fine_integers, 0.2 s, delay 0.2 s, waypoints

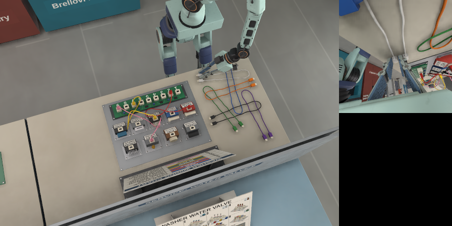R 308 -26 24, -14 -63 -77, 98 -21 0, 21. Base. Camera 1022 -540 1550, -33 15 -93, 34 94 3
30787,-2582,2403,20288,16394,-7423,2107,0,0,0

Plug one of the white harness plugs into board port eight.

30714,-2906,2395,20426,16373,-7310,2104,14,-45,0
